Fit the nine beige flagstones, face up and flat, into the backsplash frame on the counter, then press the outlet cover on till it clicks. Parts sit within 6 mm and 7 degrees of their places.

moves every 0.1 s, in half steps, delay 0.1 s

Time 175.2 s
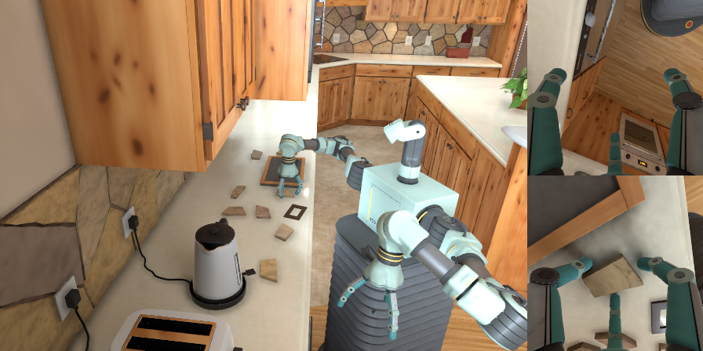C525 R528716661500600500541500409070t500457646i537521647m462522647e593671686 L565683441486598489568518571142t500582647i571459647m429459647e621652403

Rt500505500i496498500m505497500
Rt500505500i496497500m505497500
Rt500505500i496497500m505497500
Rt500505500i496497500m505497500
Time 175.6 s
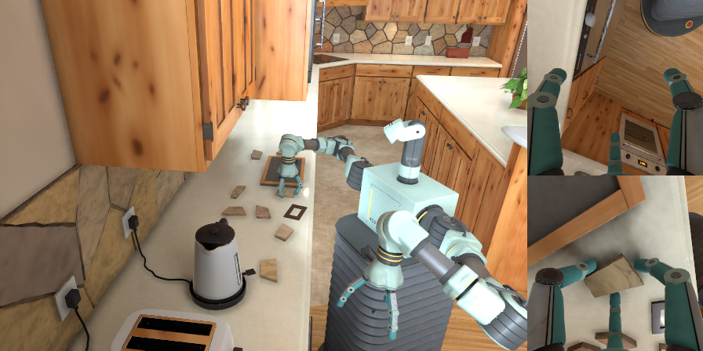C525 R528716661500600500541500409059t500463646i532518647m467519647e593671686 L565683441486598489568518571142t500582647i571459647m429459647e621652403

Rt500505500i496498500m505497500
Rt500501500i499500500m502499499
Rt500504499i494497498m506496498
Rt500507498i490494497m511493496
Rt500509497i488493496m512492496
Ri489494497
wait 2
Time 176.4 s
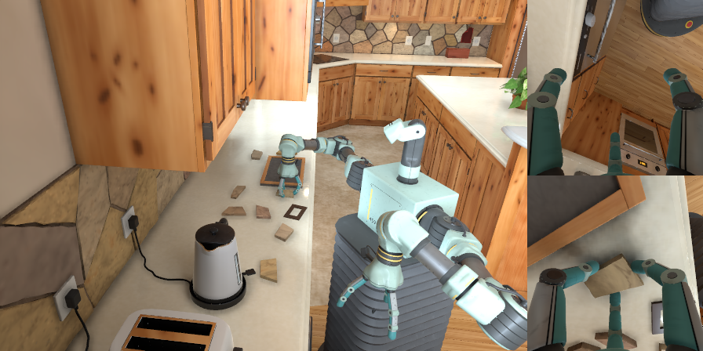C525 R528716661500600500541500409054t500465646i530517646m469518647e593671686 L565683441486598489568518571142t500582647i571459647m429459647e621652403

R502472498
R502450500502498500500
R504434504504490502500
R509434513510478507500
R514440529517454511500e524474501
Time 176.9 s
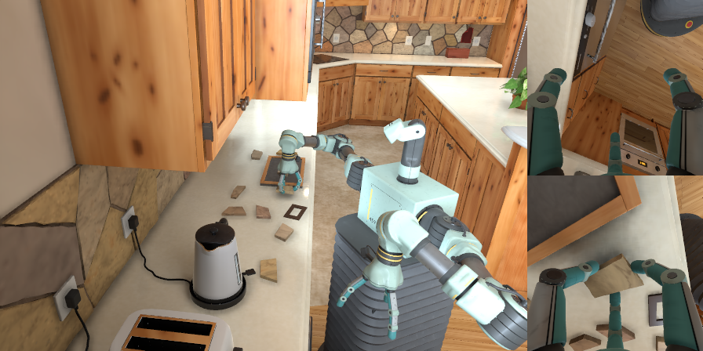C525 R528707662499600502546502411054t500465646i530517646m469518647e592667686 L565683441486598489568518571142t500582647i571459647m429459647e621652403

R519448543527430514500
R525458558529412510500
R526468564530402502500
R526480568527398492500e558462493
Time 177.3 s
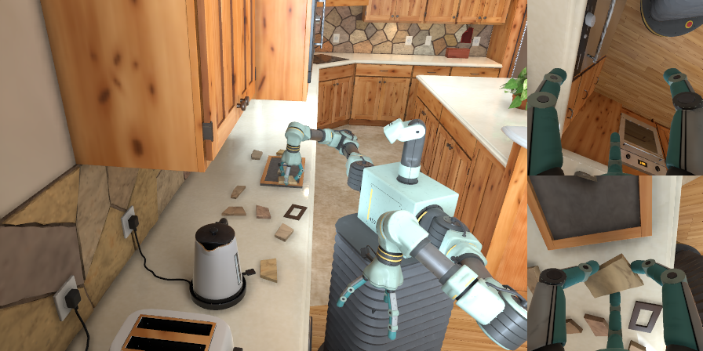C525 R531700670489599513576517437054t500465646i530517646m469518647e602661686 L565683441486598489568518571142t500582647i571459647m429459647e621652403

R524490570521396485500e549462491
R524502572511396479500e541468492
R524510572502398474500e529460492
R524518570490402471500e512466495
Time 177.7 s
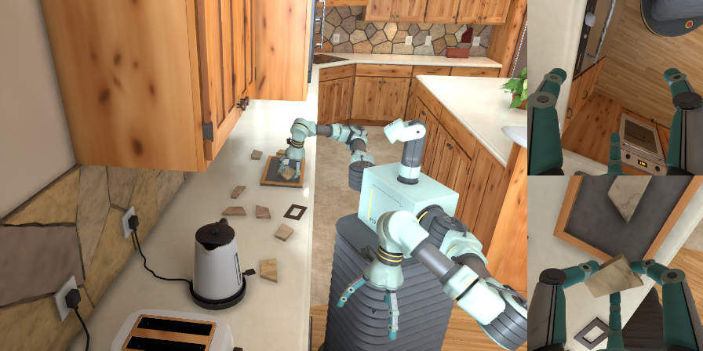C525 R535699684490598516599510504054t500465646i530517646m469518647e610654684 L565683441486598489568518571142t500582647i571459647m429459647e621652402

R522530563482410473500
R515536549479428479500
R510540533483450487500
R507528516490474493500
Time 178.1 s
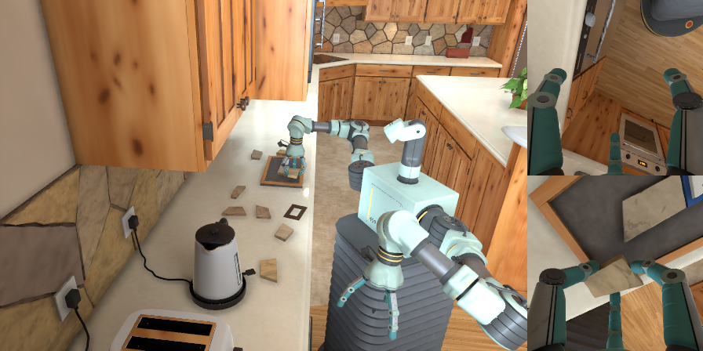C525 R538706693500600502588500547054t500465646i530517646m469518647e608650684 L565683441486598489568518571142t500582647i571459647m429459647e621652403

R506512506
hold
hold
hold
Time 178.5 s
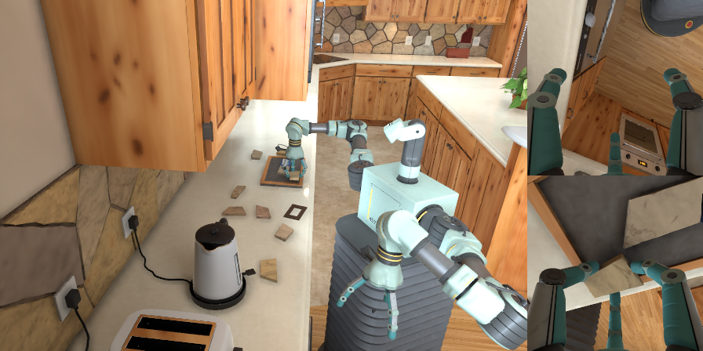C525 R539708694501600500586499551054t500465646i530517646m469518647e608651684 L565683441486598489568518571142t500582647i571459647m429459647e621652403

hold
hold
R500498500500498494500
R498498500501498486500
R498502500501498482500
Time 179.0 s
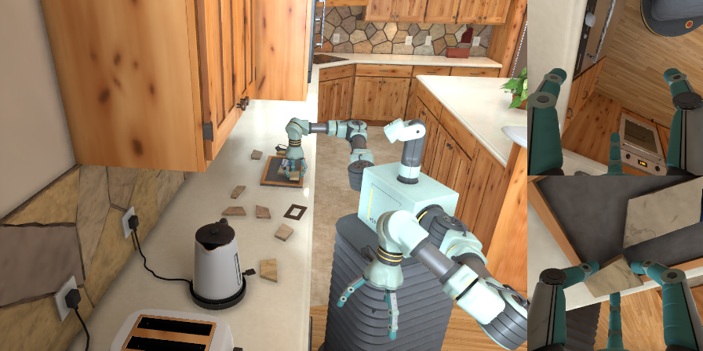C525 R539708694504600500585497552054t500465646i530517646m469518647e606650684 L566683441486598489568518571142t500582647i571459647m429459647e621652403

R498506500501498486500
R500508500500498492500
R502508500500500496500
R502508500
